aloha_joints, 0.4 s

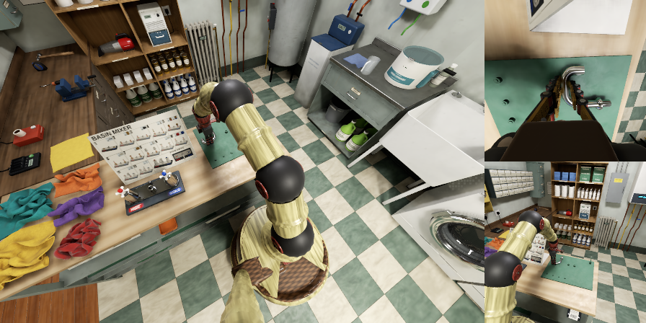R joints -10 32 29 74 0 39 -87, 706 125 31, 9 1 -100, 99 13 9, 19. Torso joints 245. Base. Camera 42 168 860, 46 -19 -87, -38 -93 0
[-0.183, 0.562, 0.508, 1.294, -0.003, 0.677, -1.520, 0.14, 0.245, 0.000, 0.000, 0.000]

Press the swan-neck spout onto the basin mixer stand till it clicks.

[-0.201, 0.519, 0.497, 1.316, -0.072, 0.719, -1.489, 0.00, 0.246, 0.000, 0.000, 0.000]
